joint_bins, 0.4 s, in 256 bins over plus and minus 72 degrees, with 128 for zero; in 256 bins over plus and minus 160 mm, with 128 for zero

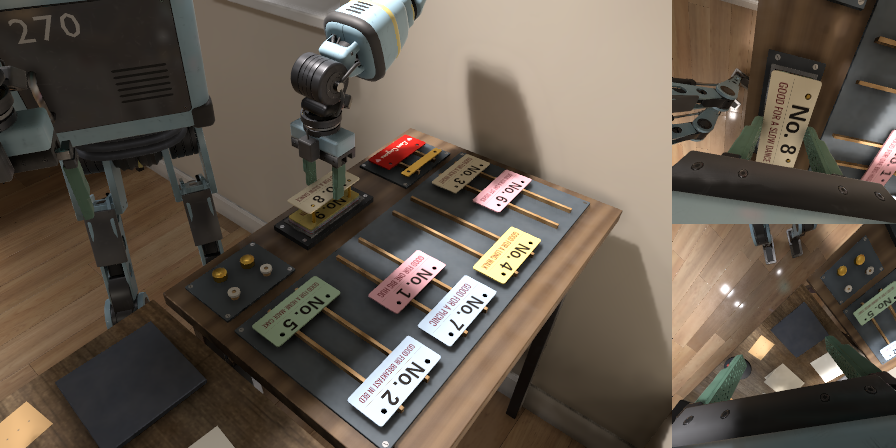R joints 98 27 -82 107 -94 97 -101, 425 -80 254, 0 0 -100, 0 100 0, 110. L joints 41 80 -68 138 51 -72 3, 229 333 66, 0 1 -100, 87 50 0, 57. Torso joints 486. Base. Camera 976 110 627, -73 24 -64, 32 95 -2

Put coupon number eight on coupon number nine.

128 128 128 128 128 128 128 255 127 126 127 126 126 129 128 119 128 128 128 128
